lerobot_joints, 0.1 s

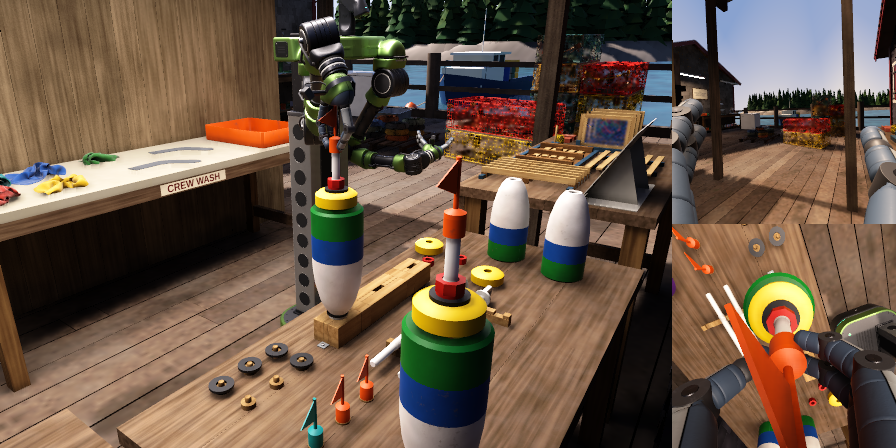R joints 49 75 66 20 -107 158, 547 -705 506, -5 1 -100, -96 27 5, 18, tips 0 -18 144, 12 16 146, -12 17 146. L joints 0 -42 135 -102 -74 160, 179 439 312, -39 84 38, 88 46 -12, 126, tips 0 75 145, 12 -74 147, -12 -74 147. Torso joints 517. Base. Camera 1281 -1600 726, -60 73 -34, 77 63 -1
{"right_j1.pos": 48.7, "right_j2.pos": 74.6, "right_j3.pos": 65.5, "right_j4.pos": 20.0, "right_j5.pos": -106.9, "right_j6.pos": 158.3, "right_grip.pos": 14, "right_thumb_x.pos": 0.0, "right_thumb_y.pos": -18.0, "right_thumb_z.pos": 144.0, "right_index_x.pos": 11.5, "right_index_y.pos": 16.5, "right_index_z.pos": 145.7, "right_middle_x.pos": -11.5, "right_middle_y.pos": 17.0, "right_middle_z.pos": 146.1, "left_j1.pos": 0.0, "left_j2.pos": -41.7, "left_j3.pos": 134.8, "left_j4.pos": -102.0, "left_j5.pos": -74.0, "left_j6.pos": 160.1, "left_grip.pos": 100, "left_thumb_x.pos": 0.0, "left_thumb_y.pos": 75.1, "left_thumb_z.pos": 145.4, "left_index_x.pos": 11.5, "left_index_y.pos": -74.1, "left_index_z.pos": 146.5, "left_middle_x.pos": -11.5, "left_middle_y.pos": -74.1, "left_middle_z.pos": 146.5, "t1.pos": 517.2, "forward.pos": 0.0, "left.pos": 0.0, "turn_left.pos": 0.0}

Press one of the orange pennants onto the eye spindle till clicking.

{"right_j1.pos": 48.7, "right_j2.pos": 74.6, "right_j3.pos": 65.9, "right_j4.pos": 20.0, "right_j5.pos": -106.9, "right_j6.pos": 158.5, "right_grip.pos": 2, "right_thumb_x.pos": 0.0, "right_thumb_y.pos": 4.2, "right_thumb_z.pos": 133.4, "right_index_x.pos": 11.5, "right_index_y.pos": -0.9, "right_index_z.pos": 139.0, "right_middle_x.pos": -11.5, "right_middle_y.pos": -1.8, "right_middle_z.pos": 138.9, "left_j1.pos": 0.3, "left_j2.pos": -41.8, "left_j3.pos": 134.8, "left_j4.pos": -102.0, "left_j5.pos": -73.8, "left_j6.pos": 160.3, "left_grip.pos": 100, "left_thumb_x.pos": 0.0, "left_thumb_y.pos": 75.2, "left_thumb_z.pos": 145.4, "left_index_x.pos": 11.5, "left_index_y.pos": -74.1, "left_index_z.pos": 146.5, "left_middle_x.pos": -11.5, "left_middle_y.pos": -74.1, "left_middle_z.pos": 146.5, "t1.pos": 517.7, "forward.pos": 0.0, "left.pos": 0.0, "turn_left.pos": 0.0}
